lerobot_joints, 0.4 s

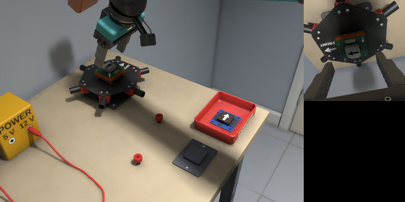R joints 7 11 93 3 52 -9, 852 -87 921, 42 0 -91, -1 100 -1, 70. Camera 372 392 1329, 46 -61 -64, -81 -58 -2
{"j1.pos": 7.1, "j2.pos": 10.9, "j3.pos": 93.0, "j4.pos": 3.5, "j5.pos": 51.5, "j6.pos": -9.3, "grip.pos": 64}

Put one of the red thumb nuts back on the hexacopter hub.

{"j1.pos": 6.2, "j2.pos": 6.2, "j3.pos": 95.5, "j4.pos": 0.9, "j5.pos": 69.6, "j6.pos": -19.2, "grip.pos": 40}
